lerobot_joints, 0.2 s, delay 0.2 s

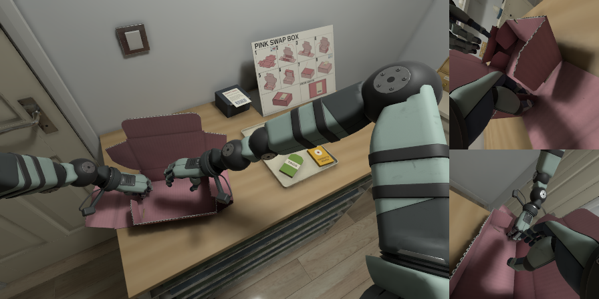R joints 119 25 37 113 -8 4 -75, 470 14 120, 12 27 -96, 36 89 29, 47, tips 13 9 104, 18 69 106, 3 69 105, -11 69 102. L joints 113 11 -1 84 -40 -23 -92, 531 142 20, 21 -2 -98, 10 99 0, 0, tips 10 -30 104, 18 -39 104, 4 -42 104, -11 -42 102. Torso joints 766. Base. Head -14 49. Camera 129 -20 637, 64 -16 -75, -25 -97 0
{"right_j1.pos": 119.5, "right_j2.pos": 24.9, "right_j3.pos": 37.2, "right_j4.pos": 113.2, "right_j5.pos": -7.6, "right_j6.pos": 3.8, "right_j7.pos": -74.8, "right_grip.pos": 59, "right_thumb_x.pos": 12.7, "right_thumb_y.pos": 9.3, "right_thumb_z.pos": 104.4, "right_index_x.pos": 17.8, "right_index_y.pos": 69.4, "right_index_z.pos": 105.7, "right_middle_x.pos": 3.3, "right_middle_y.pos": 69.1, "right_middle_z.pos": 105.4, "right_ring_x.pos": -10.6, "right_ring_y.pos": 69.4, "right_ring_z.pos": 102.5, "left_j1.pos": 112.6, "left_j2.pos": 10.8, "left_j3.pos": -1.4, "left_j4.pos": 83.5, "left_j5.pos": -39.5, "left_j6.pos": -23.4, "left_j7.pos": -92.5, "left_grip.pos": 0, "left_thumb_x.pos": 9.6, "left_thumb_y.pos": -29.8, "left_thumb_z.pos": 103.7, "left_index_x.pos": 17.5, "left_index_y.pos": -39.4, "left_index_z.pos": 104.5, "left_middle_x.pos": 3.8, "left_middle_y.pos": -41.9, "left_middle_z.pos": 103.7, "left_ring_x.pos": -10.5, "left_ring_y.pos": -42.2, "left_ring_z.pos": 101.7, "t1.pos": 765.9, "forward.pos": 0.0, "left.pos": 0.0, "turn_left.pos": 0.0, "pan.pos": -14.3, "tilt.pos": 48.7}

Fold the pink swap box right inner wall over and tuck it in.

{"right_j1.pos": 111.1, "right_j2.pos": 27.6, "right_j3.pos": 38.7, "right_j4.pos": 129.0, "right_j5.pos": -18.2, "right_j6.pos": 35.5, "right_j7.pos": -81.6, "right_grip.pos": 54, "right_thumb_x.pos": 12.7, "right_thumb_y.pos": 11.6, "right_thumb_z.pos": 104.6, "right_index_x.pos": 17.8, "right_index_y.pos": 68.7, "right_index_z.pos": 105.8, "right_middle_x.pos": 3.3, "right_middle_y.pos": 67.3, "right_middle_z.pos": 105.4, "right_ring_x.pos": -10.6, "right_ring_y.pos": 69.5, "right_ring_z.pos": 102.5, "left_j1.pos": 111.3, "left_j2.pos": 10.9, "left_j3.pos": -1.3, "left_j4.pos": 82.6, "left_j5.pos": -39.4, "left_j6.pos": -23.7, "left_j7.pos": -92.4, "left_grip.pos": 0, "left_thumb_x.pos": 13.9, "left_thumb_y.pos": -45.1, "left_thumb_z.pos": 98.9, "left_index_x.pos": 16.8, "left_index_y.pos": -33.7, "left_index_z.pos": 101.7, "left_middle_x.pos": 3.8, "left_middle_y.pos": -40.8, "left_middle_z.pos": 103.3, "left_ring_x.pos": -10.2, "left_ring_y.pos": -40.6, "left_ring_z.pos": 101.0, "t1.pos": 765.4, "forward.pos": 0.1, "left.pos": 0.0, "turn_left.pos": 0.0, "pan.pos": -14.2, "tilt.pos": 48.7}
